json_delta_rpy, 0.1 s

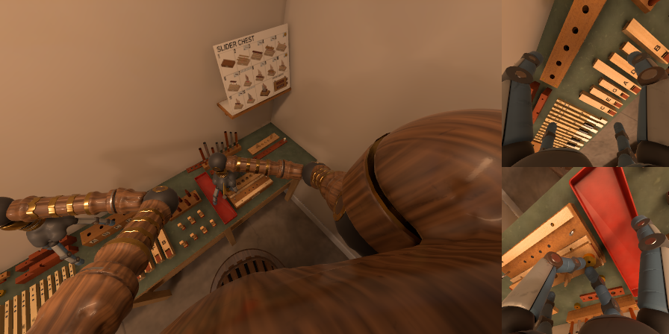R 548 -106 847, 3 -9 -100, 90 43 -1, 6, tips 0 -13 174, 116 0 177, -1 13 175, -116 0 177. L 536 540 981, 0 0 -100, 0 -100 0, 195, tips 0 110 179, 110 0 179, 0 -110 179, -110 0 179. Base. Head -25 56. Camera 101 -33 1716, 50 -23 -83, -42 -91 0

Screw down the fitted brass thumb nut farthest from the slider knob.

{"right": {"position": {"x": 0.0, "y": 0.9, "z": 0.0}, "rotation": {"roll": 0.2, "pitch": 0.0, "yaw": -2.1}, "grip": 0.00}}
